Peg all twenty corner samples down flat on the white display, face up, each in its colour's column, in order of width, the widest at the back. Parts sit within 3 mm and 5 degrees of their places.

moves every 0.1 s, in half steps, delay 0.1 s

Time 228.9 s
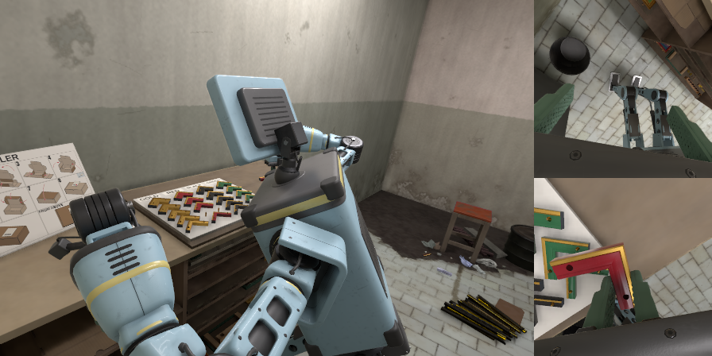C520 R522627594501600500589499545020e598575576 L443613375504597526520474595110e491595313

R436500447498462501500e447520543
R438500446498464501500e441524543
R438500446501464502500e433532544
R436500447500464500500
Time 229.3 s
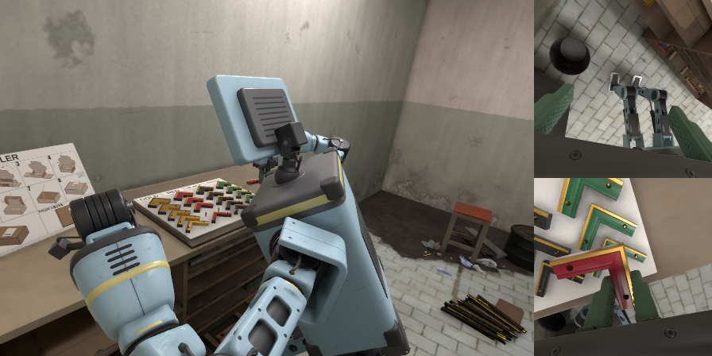C520 R508627582501600500573499568020e586580585 L443613375504597526520474595110e491595313

R436500447500462500500
R436502447498462501500
R436502447498464501500
R437500449500464500500
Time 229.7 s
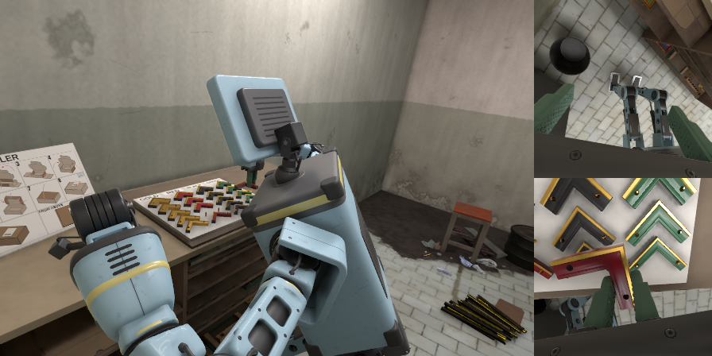C520 R496627572500600500554500584020e567590595 L443613375504597526520474595110e491595313

R438502446500464500500
R435506445500462500500e382560498
R436514447500462500500e399536490
R438518446500464500500e410524486
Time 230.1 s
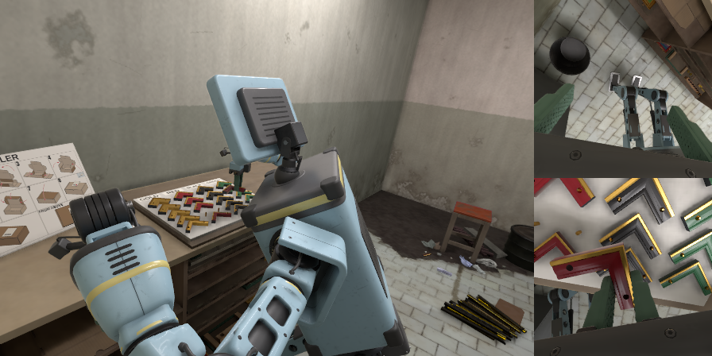C520 R480628559500600500526500597020e541606597 L443613375504597526520474595110e491595313

R440520447500466500500e419514483
R444516450499466503500e431500480
R455510463499474503500e452490485
R470506477500484500500e472488493
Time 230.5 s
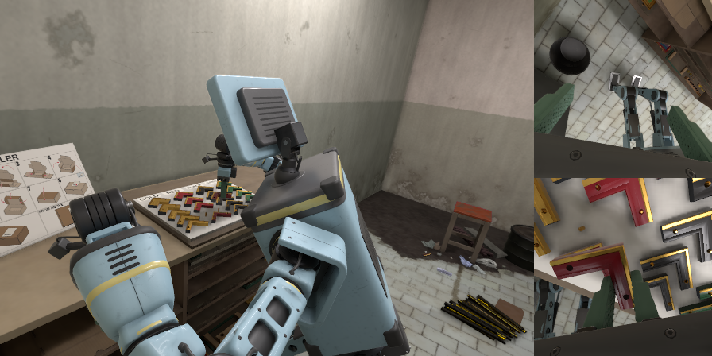C520 R469632549500600500503500600020e523609594 L443613375504597526520474594110e491595313

R487502488500492500500
R496500495
hold
hold
R493510509e508494504
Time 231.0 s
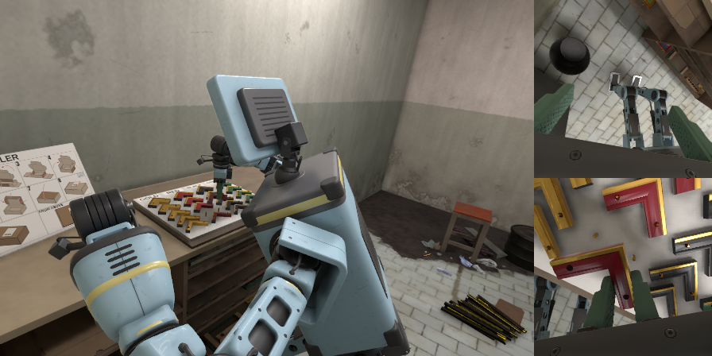C520 R465632546500600500495500600020e518607592 L443613375504597526520474594110e491595313

R485520516e513488506
R482532519e515490507
R483542517e512498504
R487540511e507502502
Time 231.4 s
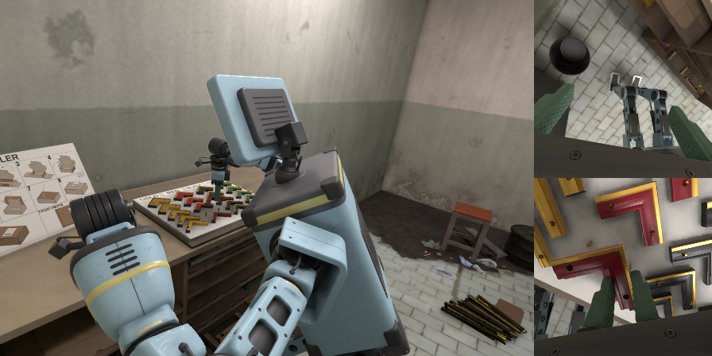C520 R462636549501600500495500600020e520605593 L443613375504597526520474594110e491595313

R495532504
R499522503
R500514500
R500512500
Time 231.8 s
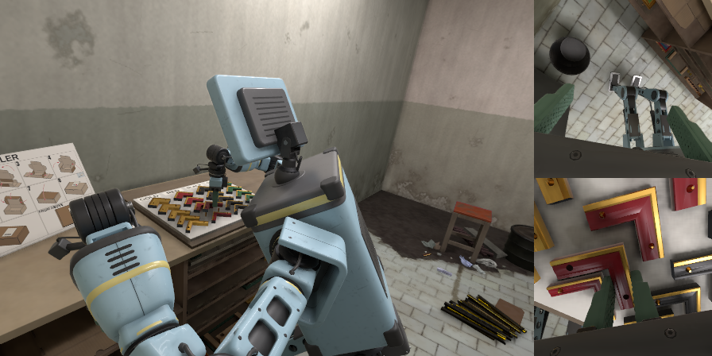C520 R461644550500600500495500600020e522606594 L443613375504597526520474594110e491595313

R500514500
R500518500
R500520500
R500524500502500499500
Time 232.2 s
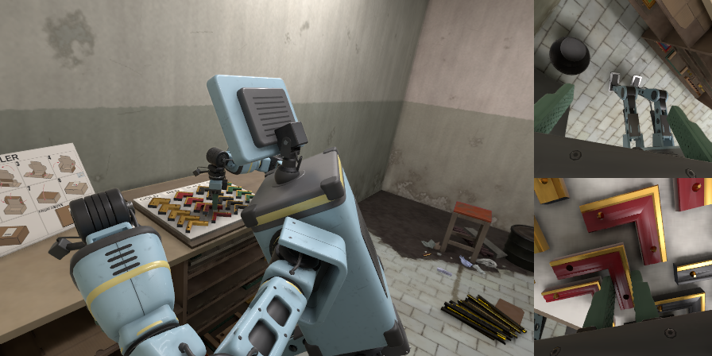C520 R461646550500600500495500600020e522607594 L443613375504597526520474594110e491595313

R501528502502500499510
R499522503502500499507
hold
R499502498501500502500
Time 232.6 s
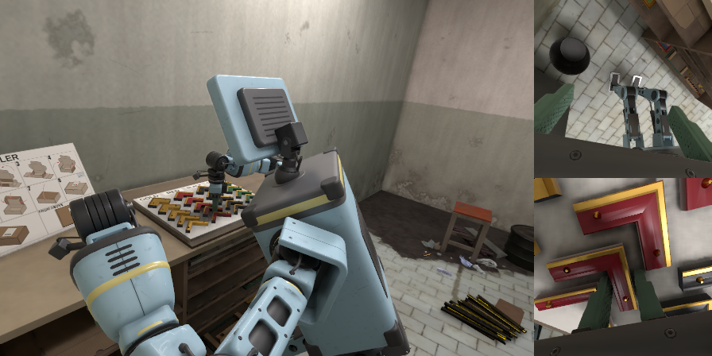C520 R461650550501600501495499600027e522609594 L443613375504597526520474594110e491595313

R499498498
R500472500498500501500
R497446497
R481458483498500501500
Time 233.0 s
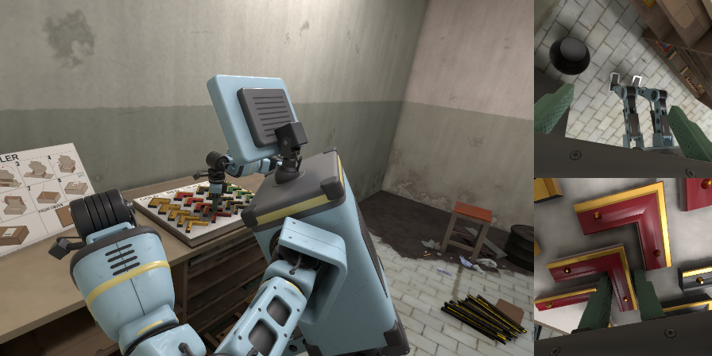C520 R461648550500600501495499600027e522608594 L443613375504597526520474594110e491595313

R468488469
R475516477
R491530493502500499500
R500536500
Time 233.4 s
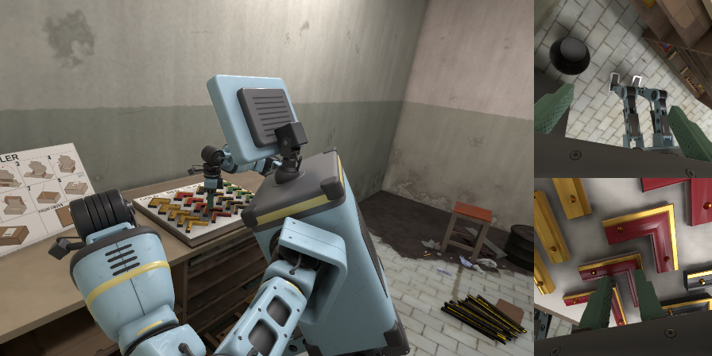C520 R456644546500600500495500600027e516608591 L442613375504597526520474594110e491595313

R500534500
R501530502502500499500
hold
hold
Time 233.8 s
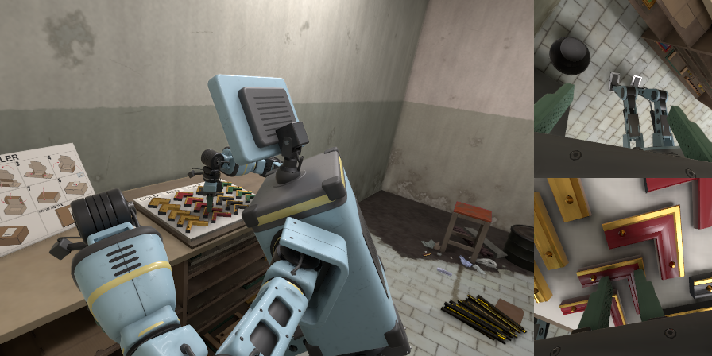C520 R456647546499600500495500600027e516609591 L443613375504597526520474594110e491595313

hold
R501500502
R502468499
R502428487e482458496
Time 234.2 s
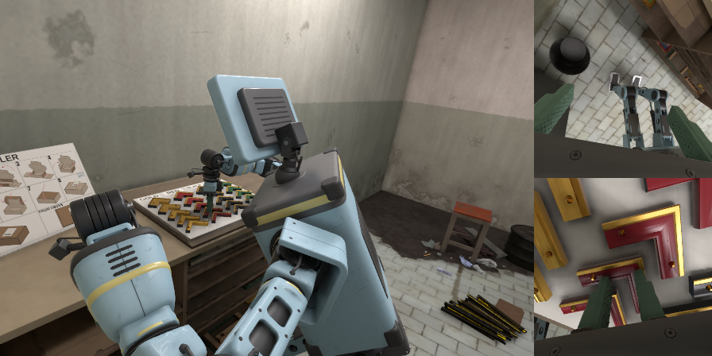C520 R456646546500600500495500600027e516609591 L443613375504597526520474595110e491595313

R505408468e476432494
R507414444e464424483
R506430423500500500540e458428477
R510454409500500500540e454436468 Le499502498
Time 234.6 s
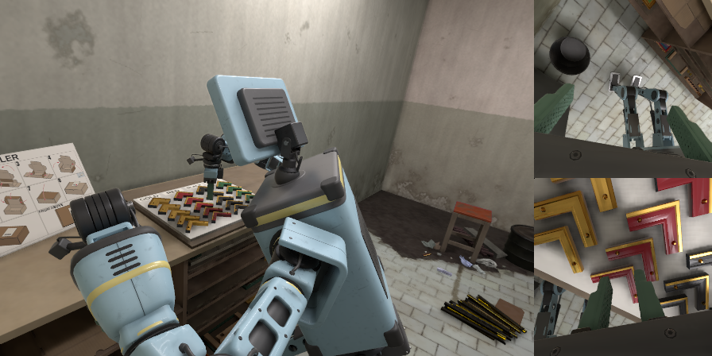C520 R457630539500600501495499600027e510597589 L443613375504597526520474594110e491595313

R512474400497500499540e450444461
R513494395497500499539
R510504394
R510510399
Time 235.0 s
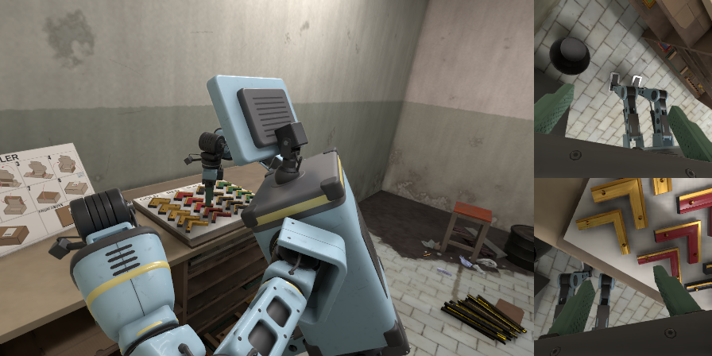C520 R459624515500600501495499600077e499586581 L443613375504597526520474595110e491595313

R510512405
R509508426
R506504451
R504502475
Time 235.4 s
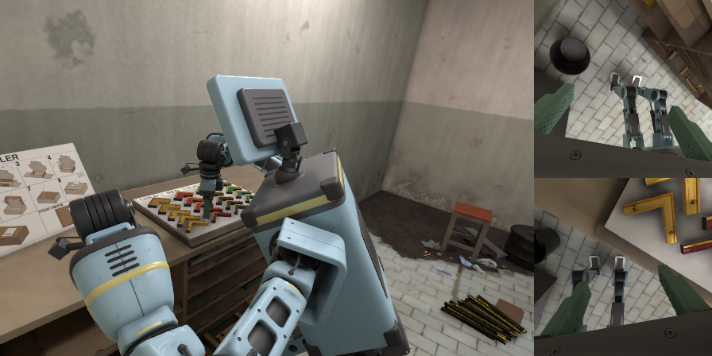C520 R461626498500600501495499600080e486584570 L443613375504597526520474594110e491595313

hold
R500500500
hold
hold
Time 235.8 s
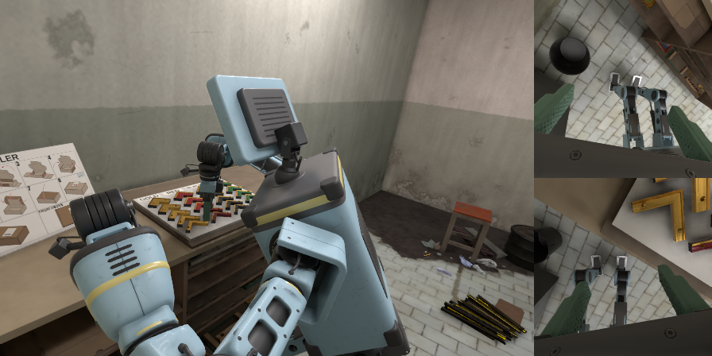C520 R461626495500600500495500600080e484584567 L443613375504597526520474594110e491595313

hold
hold
hold
hold
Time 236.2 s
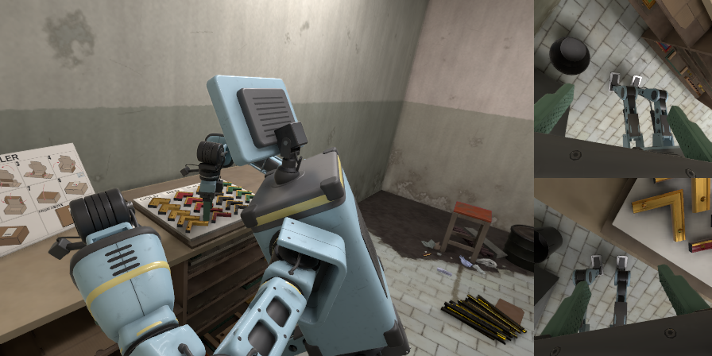C520 R461626495500600500495500600080e484584567 L443613375504597526520474594110e491595313

hold
hold
hold
hold
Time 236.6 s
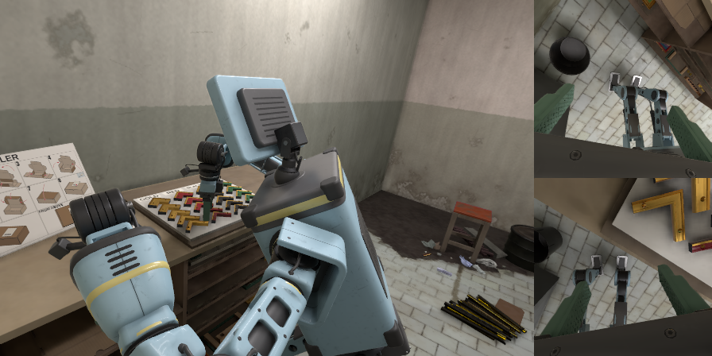C520 R461626495500600500495500600080e484584567 L443613375504597526520474594110e491595313

done
